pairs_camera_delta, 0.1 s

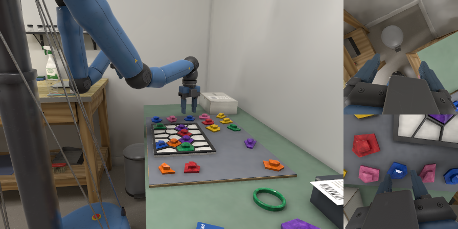R 84 -20 1082, -1 95 31, -91 12 -39, 47. L -273 -229 1341, 19 74 65, 87 18 -46, 94. Base. Camera 377, 1 -95 -31

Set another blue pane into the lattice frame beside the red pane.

R: position x=+8 y=+5 z=+8 rotation rx=-0.1 ry=-0.3 rz=-0.6 | L: position x=+0 y=+0 z=+0 | base forward=+0 left=+0 turn_left=+0.0
